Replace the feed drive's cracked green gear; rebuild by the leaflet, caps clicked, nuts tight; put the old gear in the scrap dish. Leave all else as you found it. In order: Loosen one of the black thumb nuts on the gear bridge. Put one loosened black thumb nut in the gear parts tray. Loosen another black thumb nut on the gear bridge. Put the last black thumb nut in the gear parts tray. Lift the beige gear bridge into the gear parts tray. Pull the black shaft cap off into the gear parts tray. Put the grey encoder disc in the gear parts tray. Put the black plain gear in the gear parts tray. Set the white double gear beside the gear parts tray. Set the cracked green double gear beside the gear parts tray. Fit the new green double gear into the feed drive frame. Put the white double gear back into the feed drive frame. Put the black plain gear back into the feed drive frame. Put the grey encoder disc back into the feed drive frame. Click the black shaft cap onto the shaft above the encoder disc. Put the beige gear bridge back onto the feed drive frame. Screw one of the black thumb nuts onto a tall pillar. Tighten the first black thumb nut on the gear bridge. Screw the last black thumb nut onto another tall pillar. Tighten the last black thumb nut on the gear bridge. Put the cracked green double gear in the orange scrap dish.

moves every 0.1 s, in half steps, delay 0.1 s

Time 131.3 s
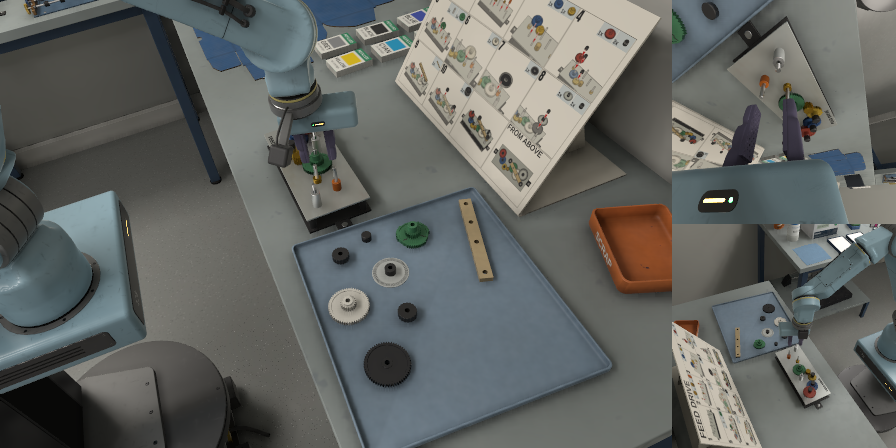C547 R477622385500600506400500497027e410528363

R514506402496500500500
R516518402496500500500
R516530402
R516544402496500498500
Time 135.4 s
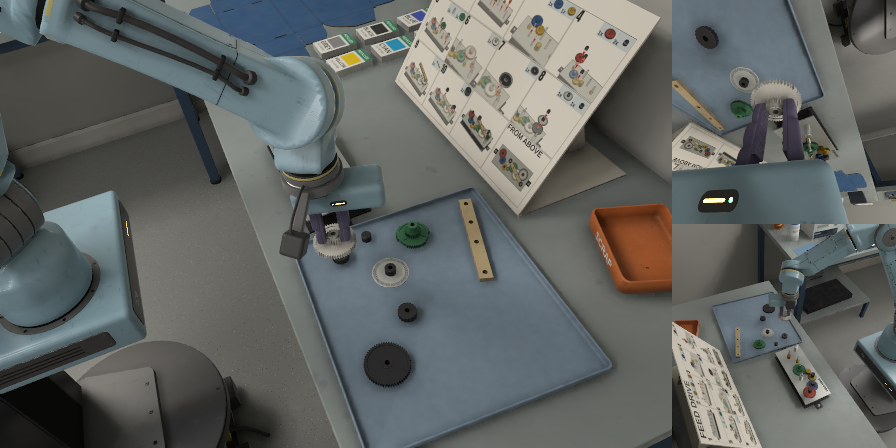C547 R481620357501600499400501497018e410529357

R481496605
R479498604
R480500602502498501500
R482502597
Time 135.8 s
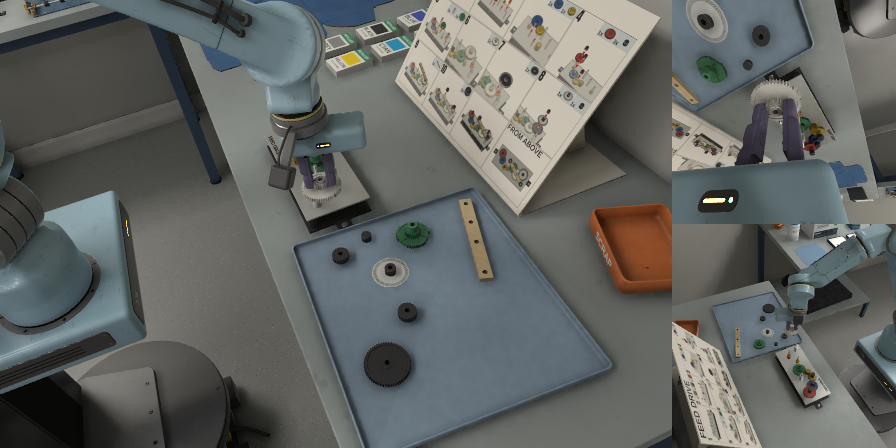C547 R477619379500600499400500497018e409527365

R484506582
R487512564
R493526541
R498534521
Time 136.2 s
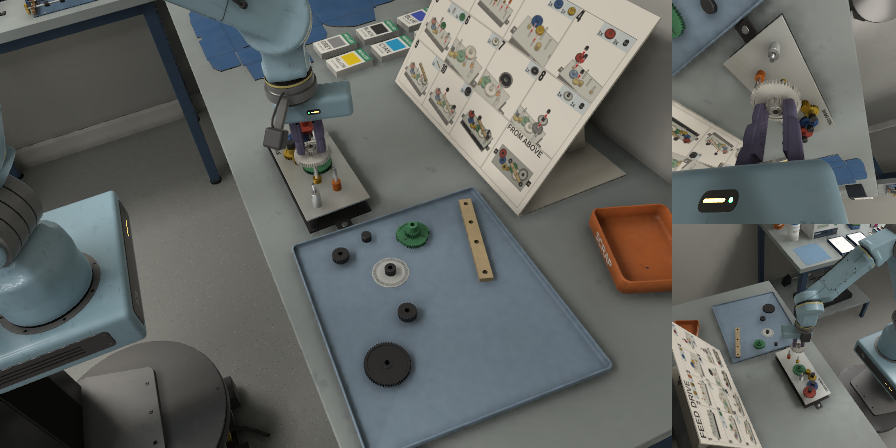C547 R474621396500600500400500496018e410528371

R499530508
R499518502
R500510500
hold
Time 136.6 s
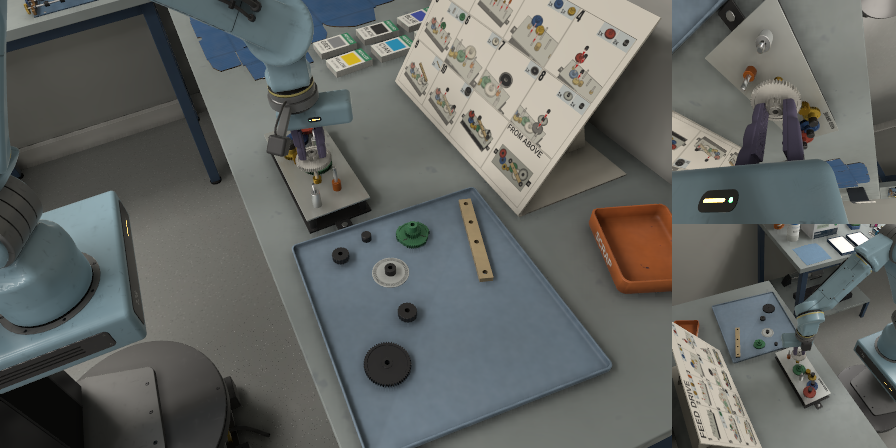C547 R474627397500600500400500496018e413529371

hold
hold
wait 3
Re501502492
R498504499
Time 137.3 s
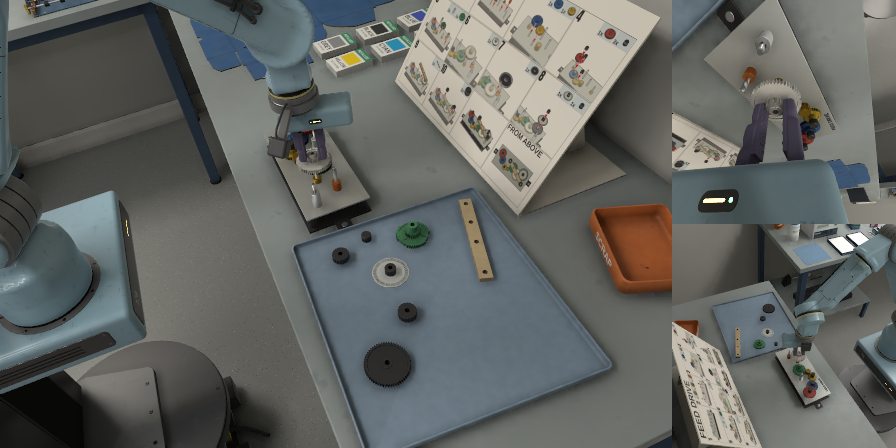C547 R474627398500600500400500496018e413529371

R498508499
R499510502
R500510500
R500510500
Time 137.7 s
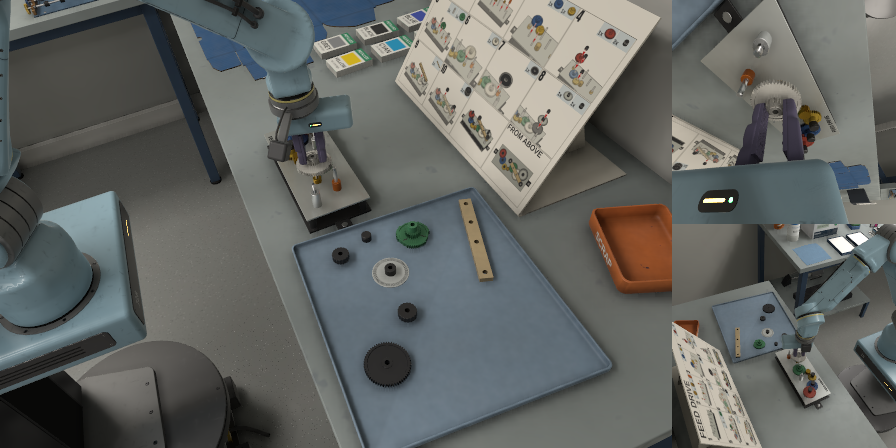C547 R474629397500600500400500496018e414530370

R500510500
R500510500
R500510500
R500510500
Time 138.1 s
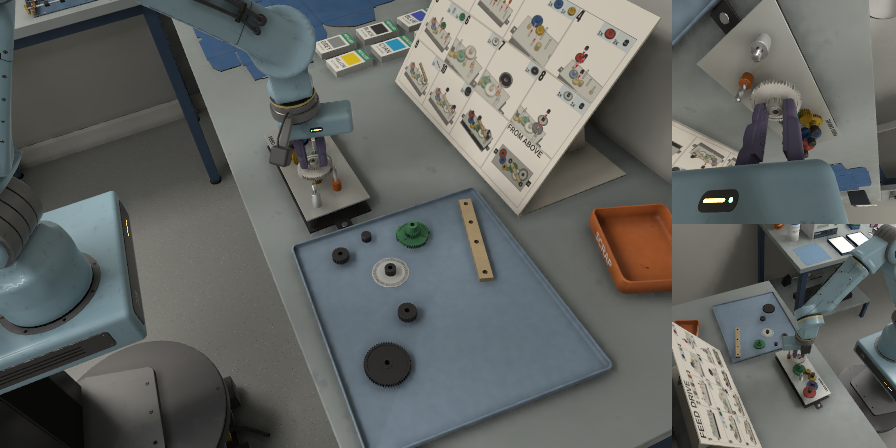C547 R474631397500600500400500496018e415531370

R500510500
R500510500
R500510500
R500510500
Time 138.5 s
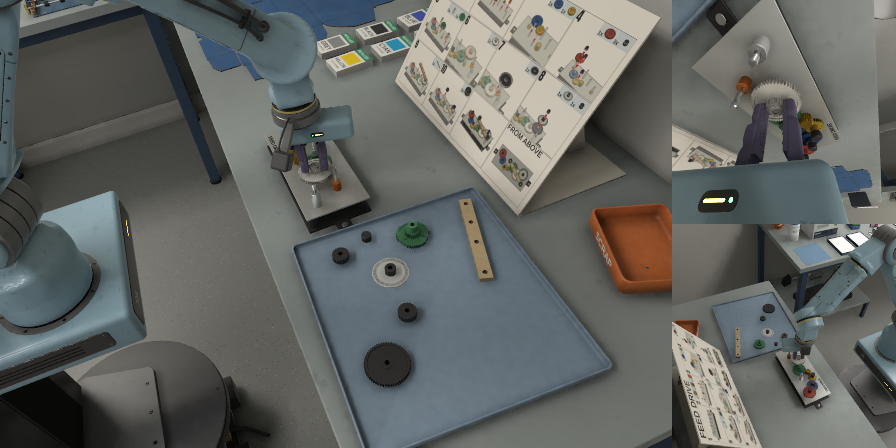C547 R474633397500600500400500496018e416531371

R500508500
R500508500
R500508500
hold
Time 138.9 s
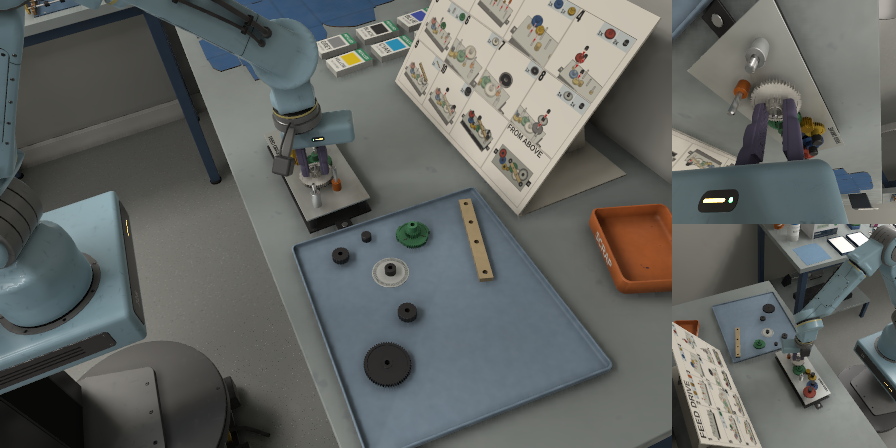C547 R473635397500600500400500496018e417532371

hold
R496500498500500500510
R492500499
hold
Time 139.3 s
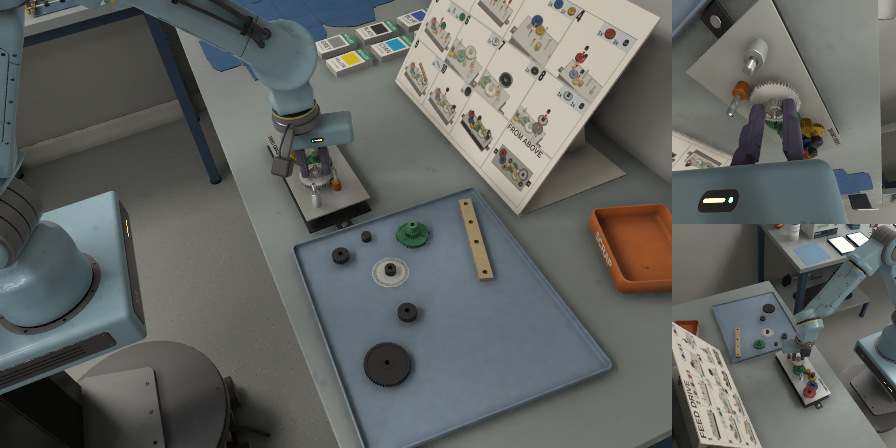C547 R473635397500600500400500496028e416532371

R498498499
R500492500
R500482500
R500466500
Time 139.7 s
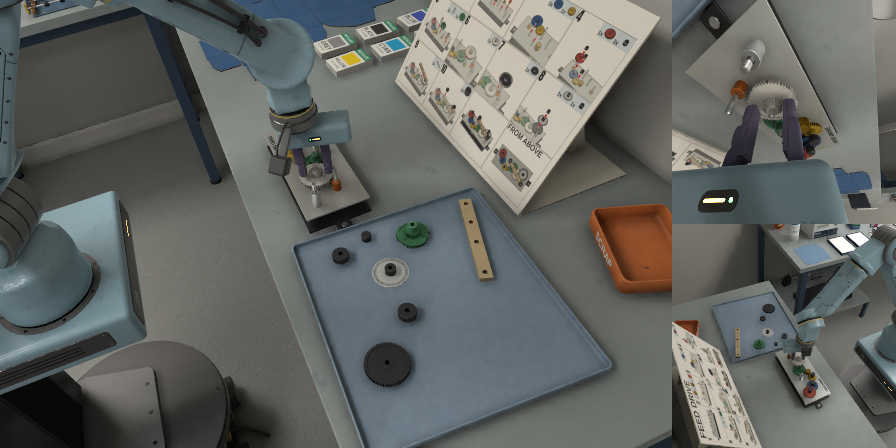C547 R472633397500600500400500496028e415531371

R500454500
R501452498
R501458492
R505470478
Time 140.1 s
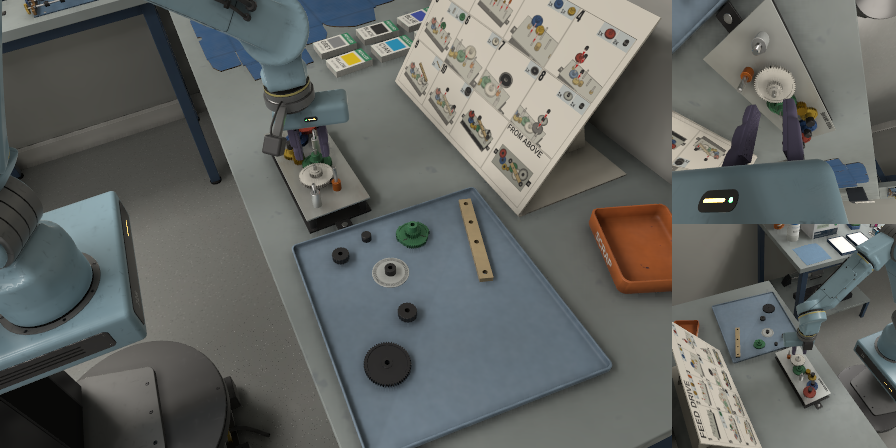C547 R473624397500600500400500496028e410528370

R509484465500500500535
R513494445500498500500
R516498428
R518500418500498500500
